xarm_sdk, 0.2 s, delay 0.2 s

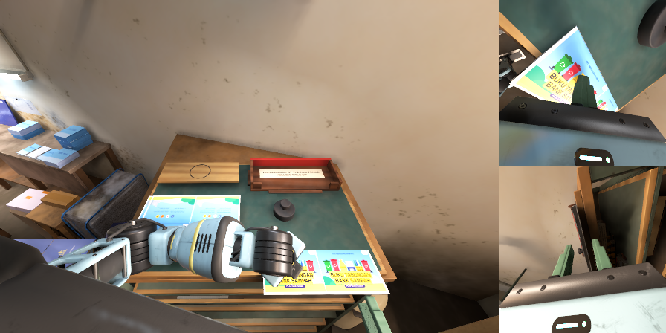R 325 -216 870, 97 25 -6, -6 -1 -100, 36. L 373 -22 884, 36 -21 -91, 78 -46 42, 0. Base. Head 15 41. Camera 131 22 1421, 73 19 -66, 26 -97 0
right.set_servo_cartesian([324.5, -216.4, 870.5, -93.3, 0.1, -75.2])
right.set_gripper_position(277)
left.set_servo_cartesian([372.8, -22.2, 883.9, 155.1, -0.2, 59.4])
left.set_gripper_position(0)
base.move(0.0, 0.0, 0.0)
head.move(14.8, 41.3)

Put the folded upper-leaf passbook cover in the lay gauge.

right.set_servo_cartesian([343.1, -185.0, 867.9, -92.2, 0.0, -75.2])
left.set_servo_cartesian([373.2, -22.7, 883.7, 155.1, -0.2, 59.4])
